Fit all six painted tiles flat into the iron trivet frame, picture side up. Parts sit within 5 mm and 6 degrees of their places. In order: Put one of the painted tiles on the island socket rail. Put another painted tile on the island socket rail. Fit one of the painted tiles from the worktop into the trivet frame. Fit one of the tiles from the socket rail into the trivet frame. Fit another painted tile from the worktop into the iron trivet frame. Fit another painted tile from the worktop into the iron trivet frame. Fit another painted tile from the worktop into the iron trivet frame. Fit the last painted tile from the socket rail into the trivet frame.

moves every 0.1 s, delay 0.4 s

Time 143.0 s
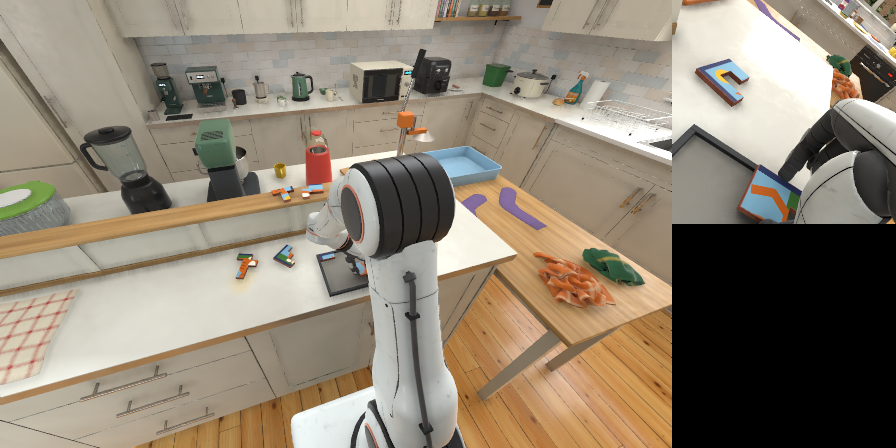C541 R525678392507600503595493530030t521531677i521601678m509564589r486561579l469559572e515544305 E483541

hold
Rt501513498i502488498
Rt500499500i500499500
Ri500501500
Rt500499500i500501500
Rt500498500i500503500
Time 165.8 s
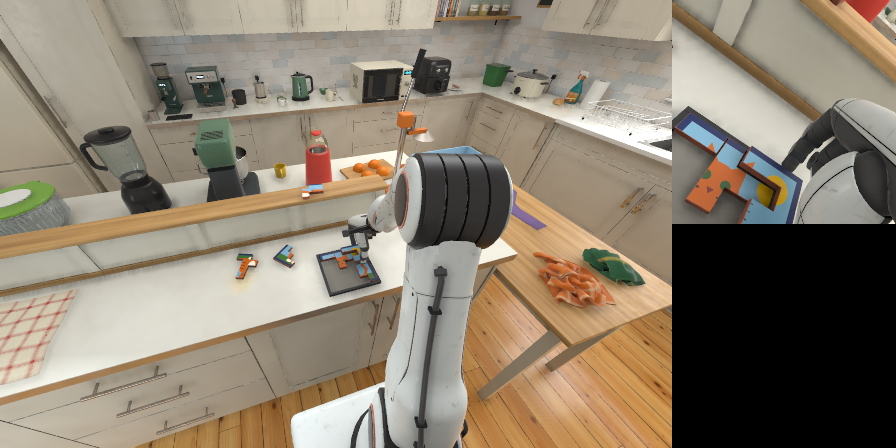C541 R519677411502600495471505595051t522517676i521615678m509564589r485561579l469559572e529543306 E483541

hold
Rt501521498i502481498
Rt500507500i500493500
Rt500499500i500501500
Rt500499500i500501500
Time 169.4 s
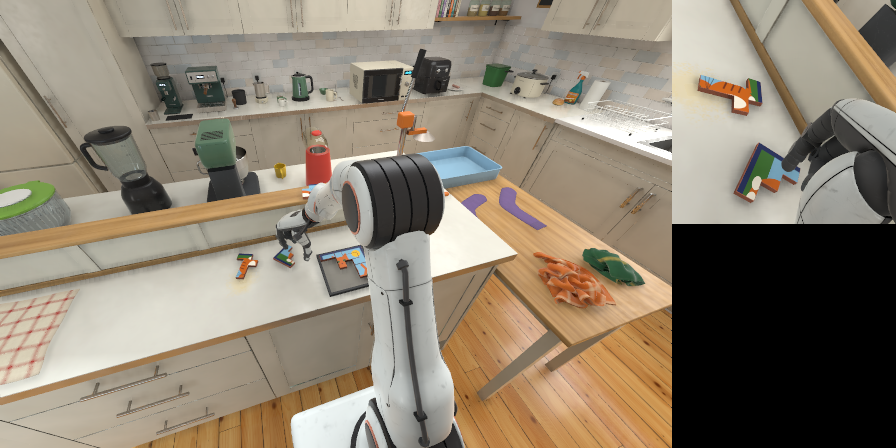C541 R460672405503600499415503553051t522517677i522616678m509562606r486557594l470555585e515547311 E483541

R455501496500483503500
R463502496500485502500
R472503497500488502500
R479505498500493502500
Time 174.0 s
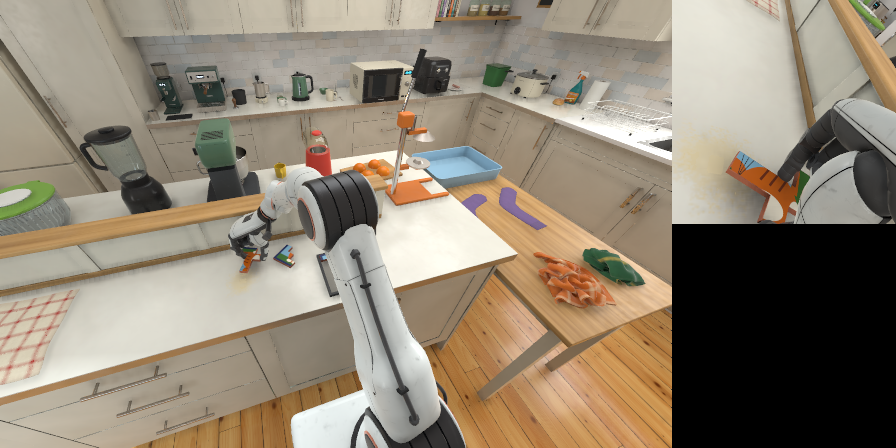C541 R425675402499600501401499514031t521530676i522600678m509564589r486560580l469560572e500560323 E483541

R521498501500518500500
R522498501501518499500
R523498501501518499500
R523498501500518500500
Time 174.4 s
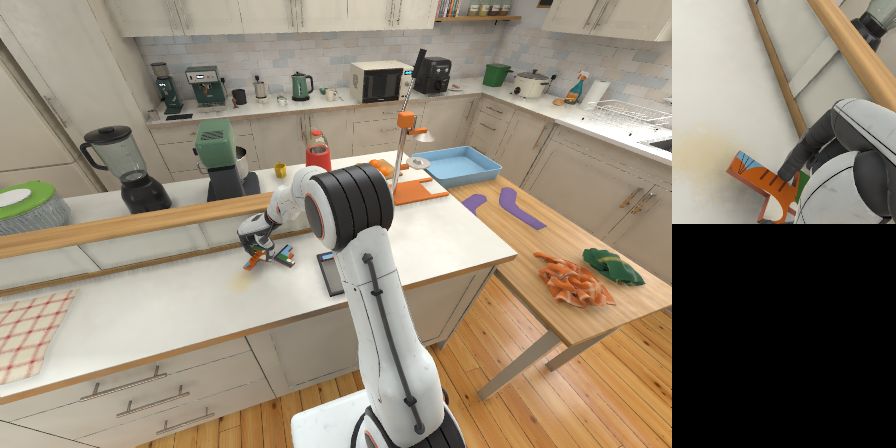C541 R432674403499600500409499540031t522530676i522600678m509564589r486560580l469560572e503554317 E483541

R524499502500519500500
R523499502500518499500
R521499501500516499500
R518499501501513499500
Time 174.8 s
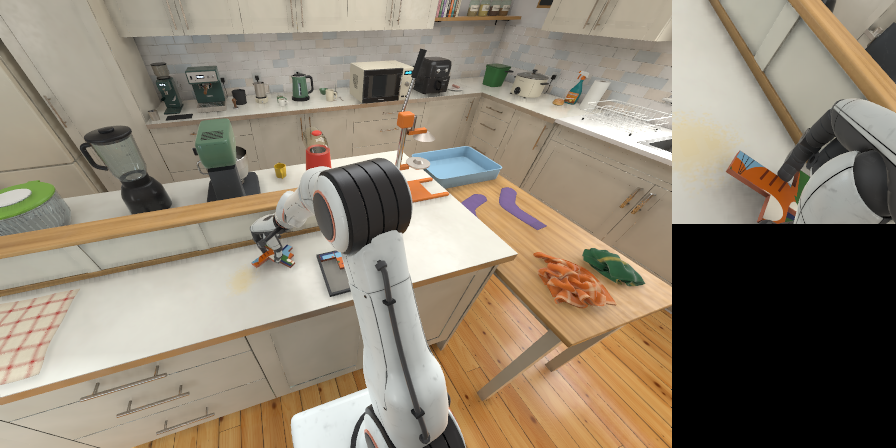C541 R441674404499600501423499564031t522530676i522600678m509564589r486560580l469560572e507549312 E483541

R516499500500512498500
R515499500500511498500
R514500500501510499500
R513499500500509499500
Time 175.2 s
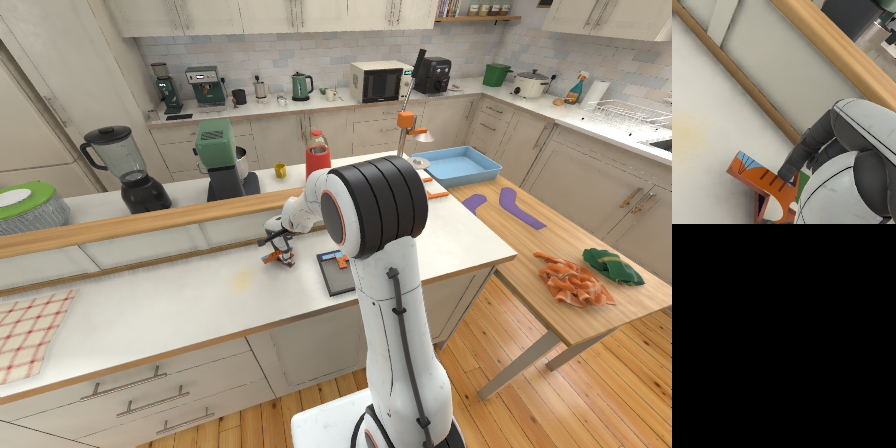C541 R450674405498600500442499582031t522530676i522600678m509564589r486560580l469560572e509546307 E483541

R513499500500509499500
R514499500500509499500
R513498500500509499500
R513498500501510499500
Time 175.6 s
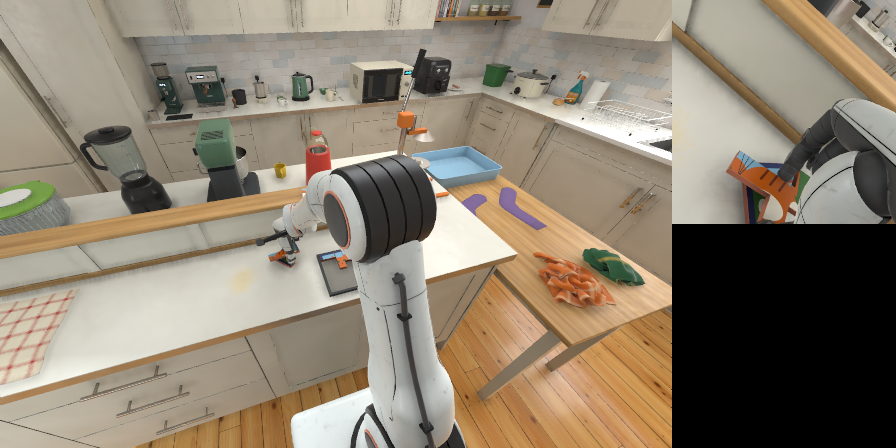C541 R455674405499600501456499590031t522530676i522600678m509564589r486560580l469560572e510545305 E483541

R515498499501512499500
R518498498500515499500
R521497498500517500500
R522498496500518500500
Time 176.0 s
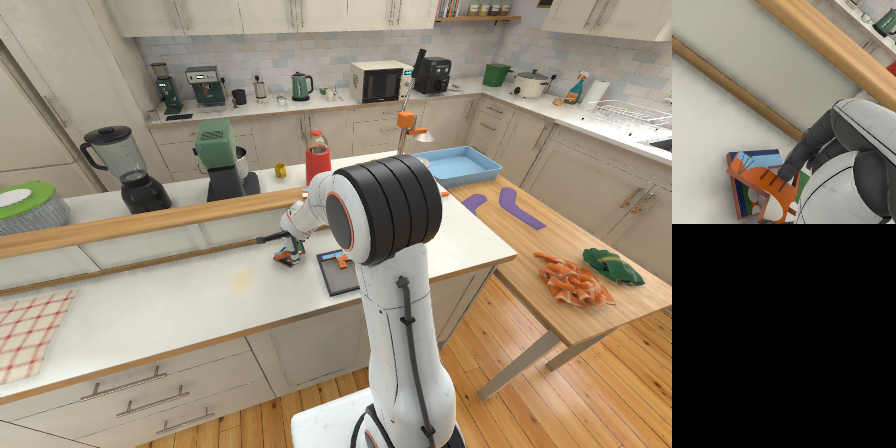C541 R461674405499600500469499595031t522530676i522600678m509564589r486560580l469560572e511544303 E483541

R522498495500518499500
R522499494500519499500
R522499493500519499500
R522499492500519499500
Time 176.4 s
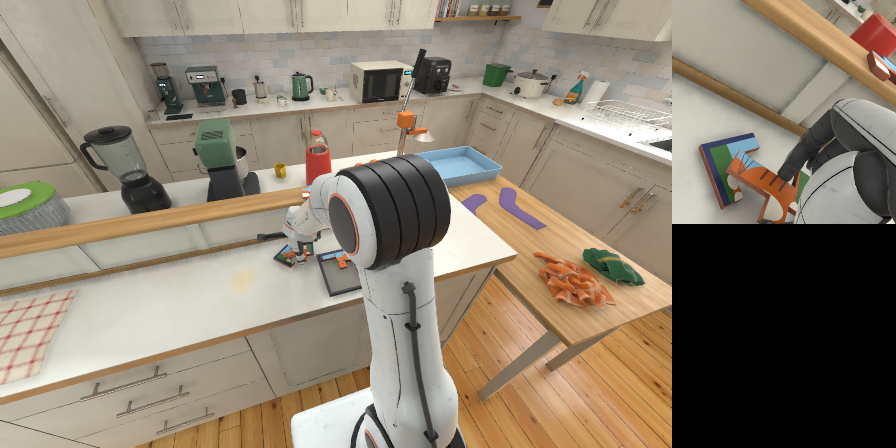C541 R468674404499600501492499600031t522530676i522600678m509564589r486560580l469560572e512543301 E483541

R522498491500518499500
R522499490499518499500
R522499490499519499500
R522499490499519499500
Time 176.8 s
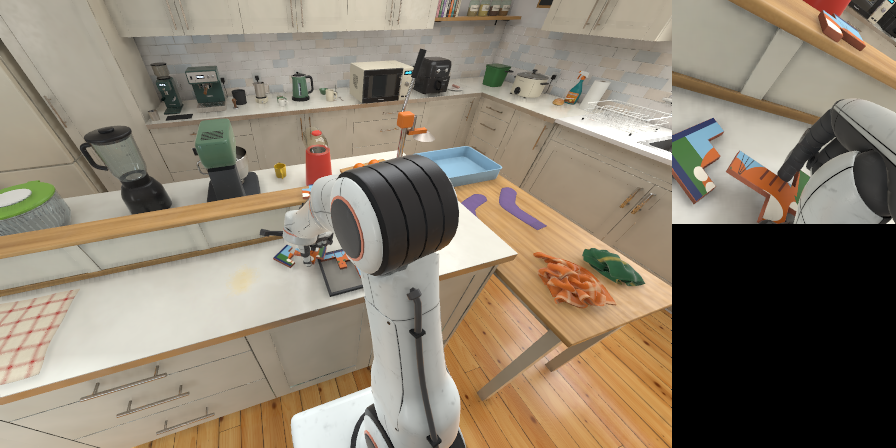C541 R478673402499600501520499598031t522530676i522600678m509564589r486560580l469560572e513542298 E483541

R521499490500519499500
R521500490500519499500
R521499490499518499500
R521499490499519499500
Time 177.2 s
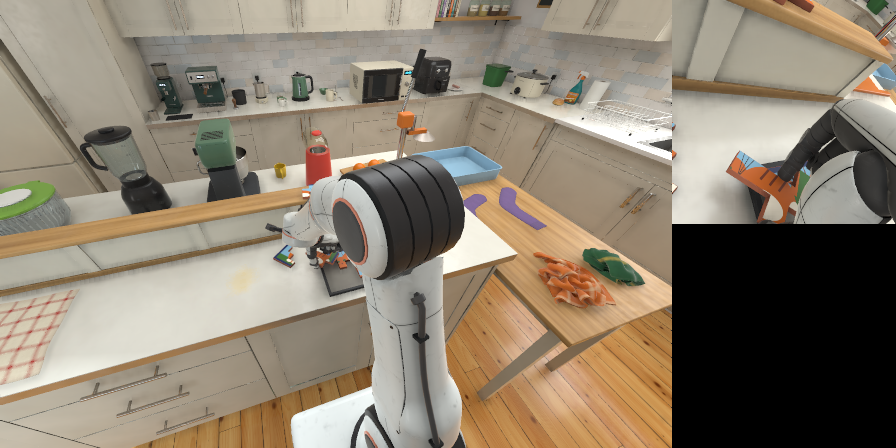C541 R487673398499600501546499589031t522530676i522600678m509564589r486560580l469560572e513541297 E483541

R520499490499519499500
R519500490499519499500
R518500491499518500500
R517500492499518500500
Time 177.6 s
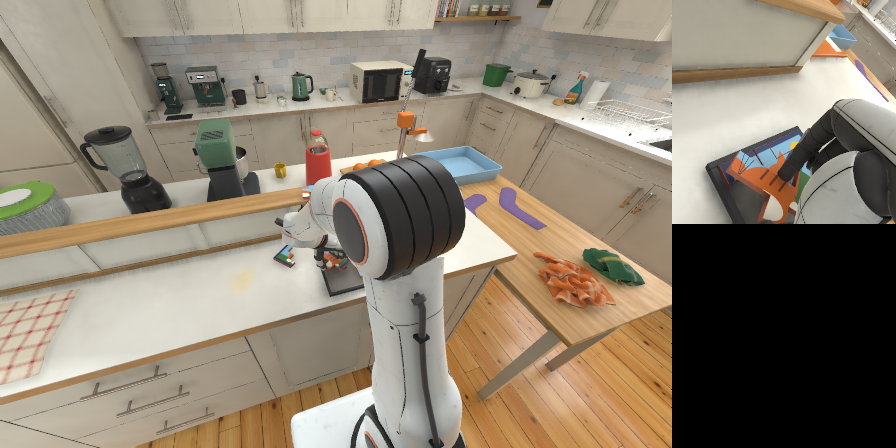C541 R496673395500600501569499573031t522530676i522600678m509564589r486560580l469560572e513541297 E483541

R515500493499518499500
R512500494499517499500
R512502494499513500500
R514505493499507500500
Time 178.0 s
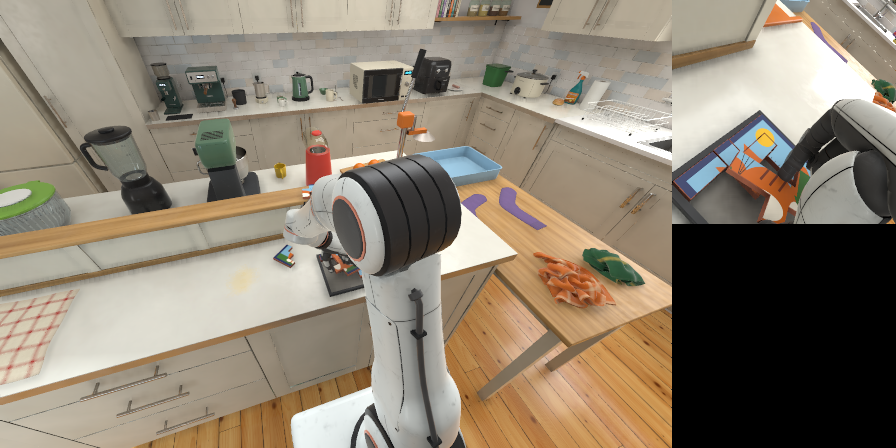C541 R504673391500600501586499551031t522530676i522600678m509564589r486560580l469560572e513541298 E483541

R515506493
R508503496
hold
hold
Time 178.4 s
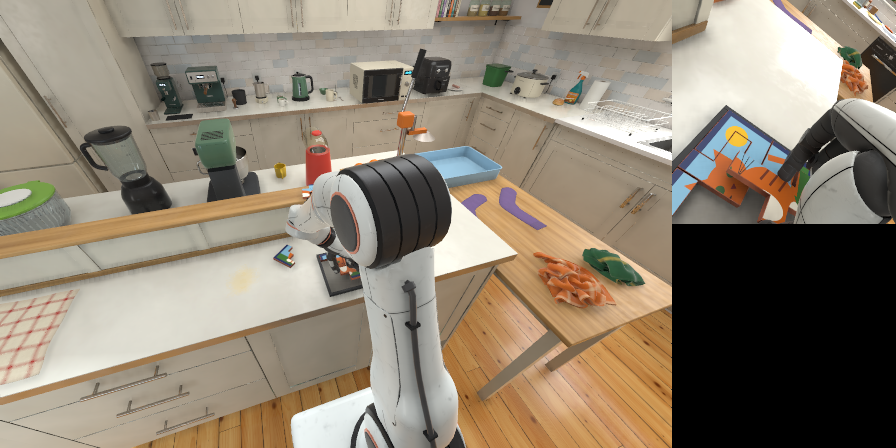C541 R509674389500600500595500530031t522530676i522600678m509564589r486560580l469560572e512543301 E483541

hold
R501499499
hold
hold
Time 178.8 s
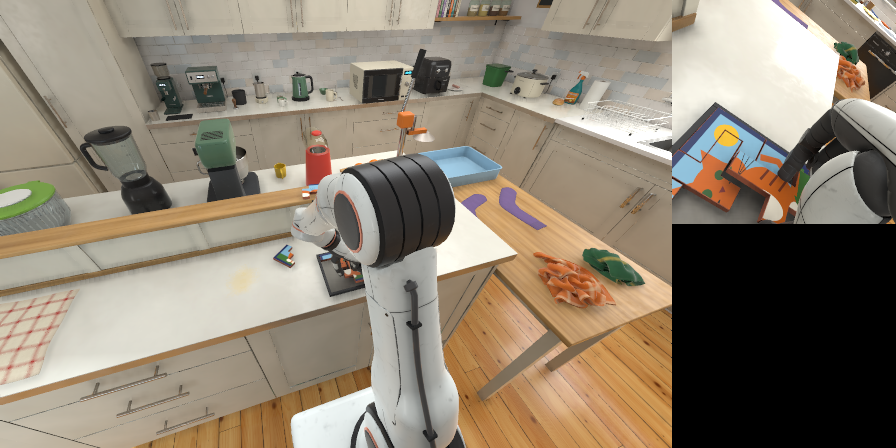C541 R512675387500600500596500530031t522530676i522600678m509564589r486560580l469560572e513543301 E483541

R500501499500500497500
R499502499500500494500
R498503499501500494500
R499503499
R500504499500500499500
R501504499
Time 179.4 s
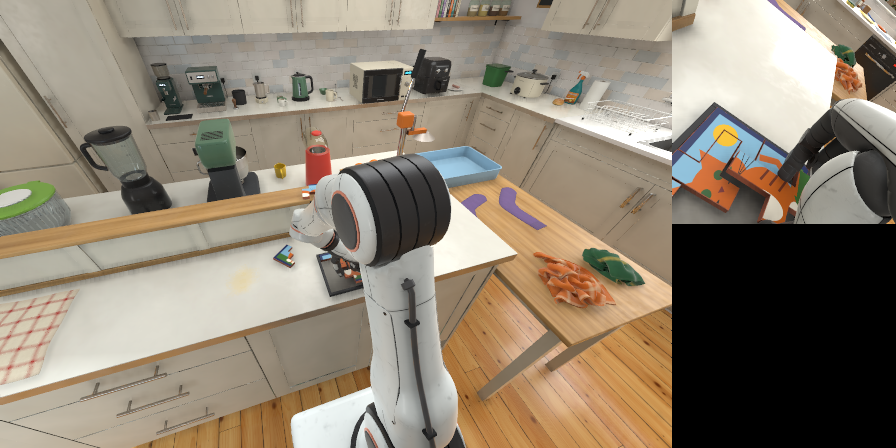C541 R512676387504600500595497530031t522530676i522600678m509564589r486560580l469560572e512543302 E483541

R501503499
hold
hold
Rt502520496i501482496r500501499
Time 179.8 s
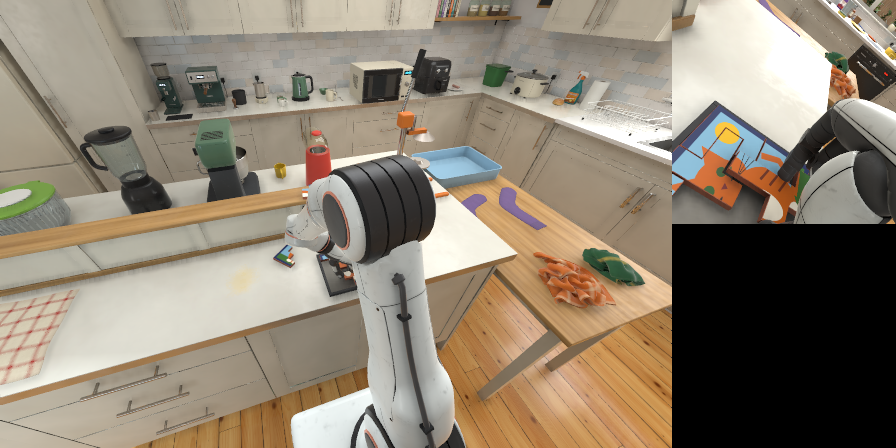C541 R512678387508600500595492530031t522530676i522600678m509564589r486560580l469560572e510545304 E483541

Rt501507499i501494499
Rt500499500i500501500r500499500
Rt500499500i501501500r500499500
Rt499498500i500501500
Rt500496500i500505500m500499504r500499502l500499502
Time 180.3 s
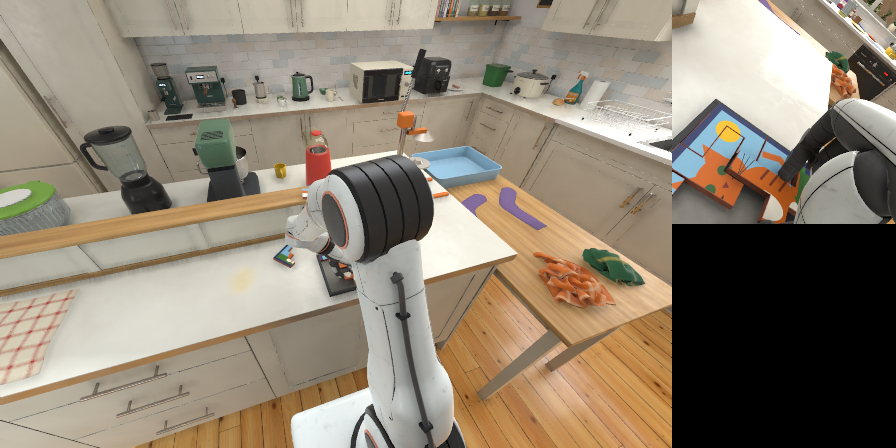C541 R512678387508600500595492530031t522530676i521600678m509564589r486561580l469560572e510545305 E483541

R500500500t500495500i500507500m500499508r500496505l501496504
Ri500506500m500499508r500498509l500498506
Rt500498500m500500509r500499506l502497506
R501499499m500500508r500499505l501499507
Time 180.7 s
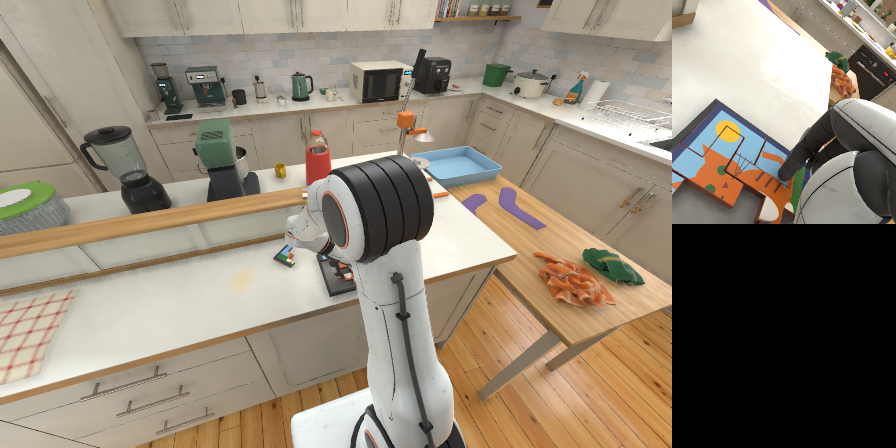C541 R512678387508600500595492530033t522528677i522601678m509564589r486560580l469560572e510545305 E483541

Rm500499507r500500503l501499506
Rr500500503l500500503
Rr500500503l500500502
Rr500500503
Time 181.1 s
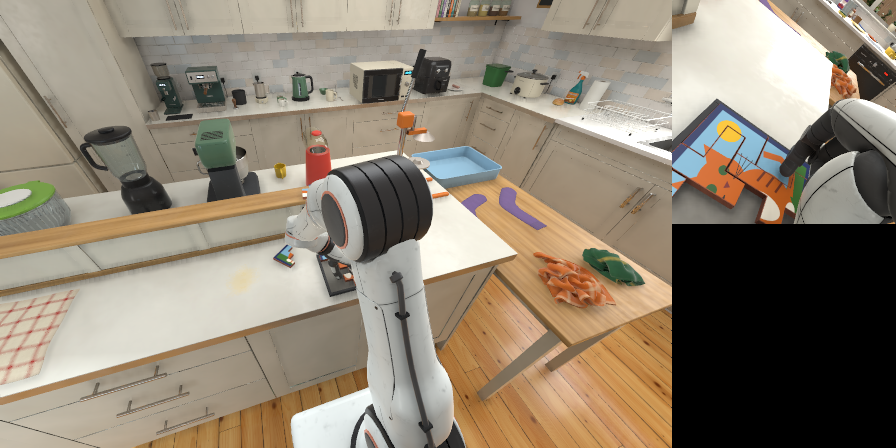C541 R512678387508600500595492530040t522524677i522608678m509563600r486557588l470556579e510545305 E483541

Rr500501502
R501497499t500498500i500503500
R500488499t500493500i500508500
R498480500
R488482504500497500500t500495500
